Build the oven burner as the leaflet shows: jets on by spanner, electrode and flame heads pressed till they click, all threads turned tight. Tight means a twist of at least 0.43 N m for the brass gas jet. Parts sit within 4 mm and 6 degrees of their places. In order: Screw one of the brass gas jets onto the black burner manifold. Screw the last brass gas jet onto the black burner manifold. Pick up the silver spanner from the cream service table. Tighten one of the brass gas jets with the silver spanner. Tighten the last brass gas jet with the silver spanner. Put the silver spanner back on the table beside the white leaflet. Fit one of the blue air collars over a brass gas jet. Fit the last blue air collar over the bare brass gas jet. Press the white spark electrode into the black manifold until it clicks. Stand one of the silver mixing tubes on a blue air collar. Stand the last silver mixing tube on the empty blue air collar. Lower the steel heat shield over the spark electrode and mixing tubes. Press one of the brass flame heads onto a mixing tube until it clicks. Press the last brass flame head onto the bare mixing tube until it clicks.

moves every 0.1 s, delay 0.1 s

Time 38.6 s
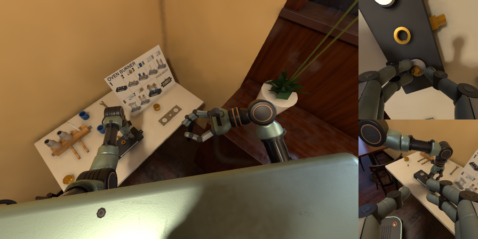C561 R509618308411546498491489599024t500479645i512520646m488520646e590622242 L427701337500600500460500592018t500518645i512482647m488484646e439623260 E492561

L500479499m500499500
L500481499m500501500
L500487499
hold
hold
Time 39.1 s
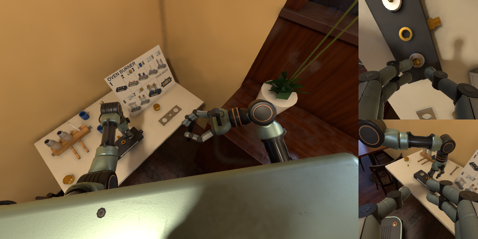C561 R509618308411546498491489599024t500479645i512520646m488520646e590622242 L427693337500600500460500592018t500518645i512483647m488483647e439623259 E492561

hold
L492500492500487500500
L483501483500474500500
L475502474500462500500
L471502471500455500500
L469502468500451500500
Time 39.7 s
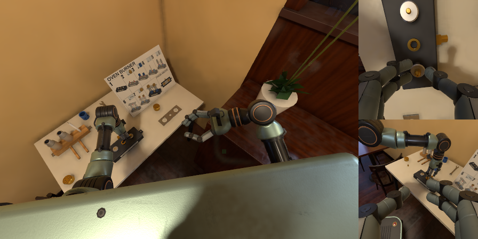C561 R509618307411546498491489599024t500479645i512520646m488520646e590622242 L421693331500600500433500575018t500518645i512483647m488483647e435625253 E492561

L469503468500450500500
L470503468500450500500
L469503468500450500500
L470502469500450500500
L469502468500450500500
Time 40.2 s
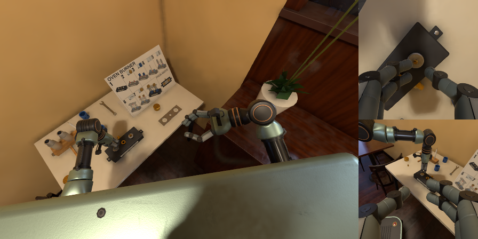C561 R509618308411546498491489599024t500479645i512520646m488520646e590622242 L404695313500600500401500488018t500518645i512483647m488483647e419625235 E492561

L469502468500450500500
L470502469500451500500
L469503468500449501500
L469503468500449501500
L469503468501449500500
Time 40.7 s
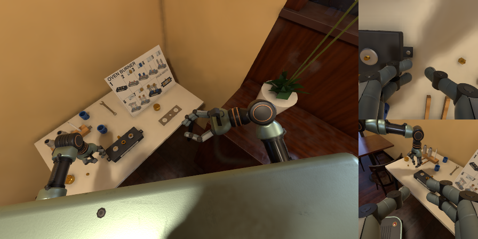C561 R509618308411546498491489599024t500479645i512520646m488520646e590622243 L391697299500600499439499421018t500518645i512483647m488483647e407620224 E492561

L470502468501450500500
L470504468500451500500
L473507472500456500500
L482514481500470500500
L493519490500485500500
